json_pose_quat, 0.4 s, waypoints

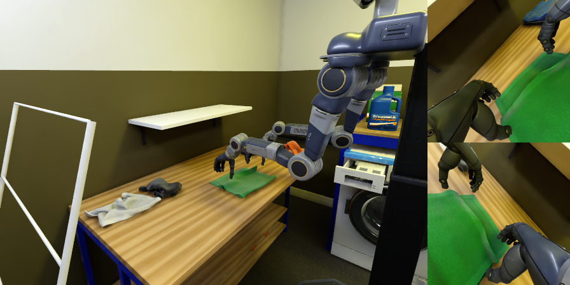R 549 -111 881, 3 1 -100, 94 35 3, 69, tips 15 5 124, 21 89 125, 4 88 125, -12 89 121, -27 88 109. L 587 107 881, 8 -3 -100, -95 30 -8, 68, tips 15 -5 124, 21 -88 126, 4 -88 125, -13 -89 121, -27 -87 109. Base. Camera -83 947 1354, 64 -72 -28, -75 -66 -3
{"right": {"position": [0.549, -0.111, 0.881], "rotation": [0.007, 0.571, 0.821, 0.014], "gripper": 0.069, "thumb": [0.015, 0.005, 0.124], "index": [0.021, 0.089, 0.125], "middle": [0.004, 0.088, 0.125], "ring": [-0.012, 0.089, 0.121], "little": [-0.027, 0.088, 0.109]}, "left": {"position": [0.587, 0.107, 0.881], "rotation": [0.023, -0.591, 0.806, -0.034], "gripper": 0.068, "thumb": [0.015, -0.005, 0.124], "index": [0.021, -0.088, 0.126], "middle": [0.004, -0.088, 0.125], "ring": [-0.013, -0.089, 0.121], "little": [-0.027, -0.087, 0.109]}, "base": [0.000, 0.000, 0.000]}

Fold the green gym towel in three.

{"right": {"position": [0.549, -0.110, 0.882], "little": [-0.027, 0.090, 0.109]}, "left": {"position": [0.586, 0.106, 0.880], "gripper": 0.067, "index": [0.021, -0.088, 0.125], "little": [-0.027, -0.089, 0.109]}}
